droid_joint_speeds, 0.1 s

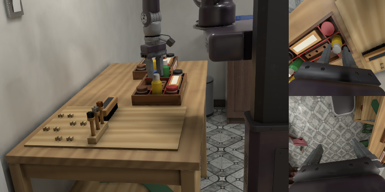R joints -7 -14 28 120 0 47 7, 312 -158 354, 0 0 -100, 0 100 0, 94. L joints 44 36 24 115 -1 5 0, 280 400 124, -1 -1 -100, -68 73 0, 38. Torso joints 815. Base. Camera -994 297 480, 94 11 -33, 9 -99 -8

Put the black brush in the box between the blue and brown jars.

[-0.02, 0.01, 0.00, -0.01, -0.01, 0.01, 0.02, 0.00, 0.25, -0.24, -0.13, 0.10, -0.01, 0.27, -0.51, 0.37, -0.001, 0.000, 0.000, 0.00]
